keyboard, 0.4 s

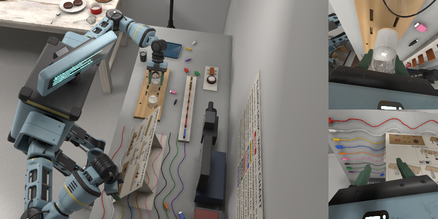R -163 1257 517, 13 99 0, -11 1 99, 72. L -16 1374 1205, -9 84 -53, 99 1 -15, 56. Base. Camera 1492, 2 80 59, 100 -2 0

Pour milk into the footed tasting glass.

L> d2 r3 w13 k13 j2 x9
